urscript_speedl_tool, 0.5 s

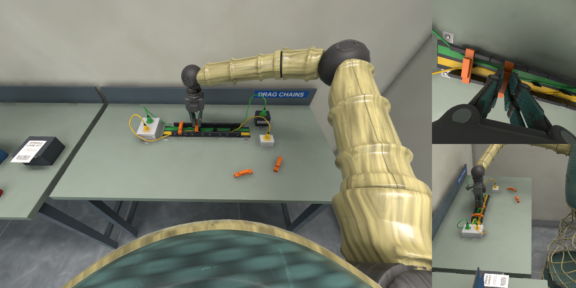R -93 592 649, -1 100 0, 100 1 -2, 13. Base. Head -8 50. Camera 667, 0 76 65, 100 0 0

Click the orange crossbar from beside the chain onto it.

speedl(in_tool([-0.001, 0.004, 0.037, 0.04, 0.00, 0.00]), a=5)
rq_move(255)
set_base([0.000, 0.000, 0.000])
set_head([0.00, 0.00])
